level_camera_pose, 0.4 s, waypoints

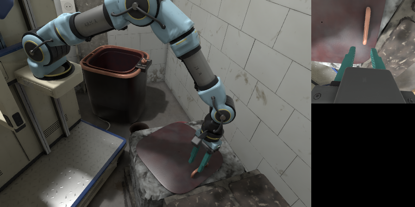R 181 619 429, -15 98 -11, 61 1 -80, 33. Camera 702, 4 63 78, 100 -6 0
R545655357485598489561501420033

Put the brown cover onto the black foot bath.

R545669356486598489561500420033
